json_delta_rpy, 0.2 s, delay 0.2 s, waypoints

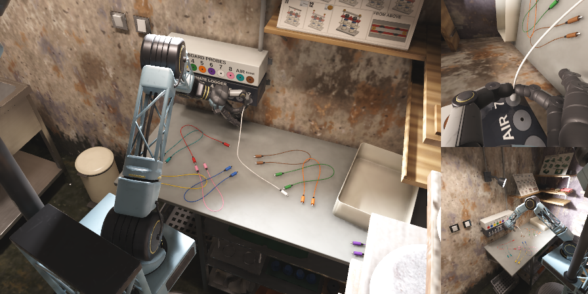R 843 67 240, 49 -78 -38, -7 40 -91, 1, tips 0 -14 157, 30 96 176, 0 10 159, -30 104 172. Base. Camera -249 -486 1239, 59 37 -72, 52 -85 -2

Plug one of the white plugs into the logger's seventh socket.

{"arm": {"position": {"x": 10.8, "y": 2.4, "z": 0.1}, "rotation": {"roll": 0.0, "pitch": -0.1, "yaw": 0.1}, "thumb": {"thumb_x": 0.0, "thumb_y": 16.5, "thumb_z": -10.5}, "index": {"index_x": 0.0, "index_y": -1.9, "index_z": 1.0}, "middle": {"middle_x": 0.0, "middle_y": -28.0, "middle_z": -20.0}, "ring": {"ring_x": 0.0, "ring_y": -7.7, "ring_z": 3.5}}, "base": {"forward": 0.3, "left": 0.0, "turn_left": 0.0}}
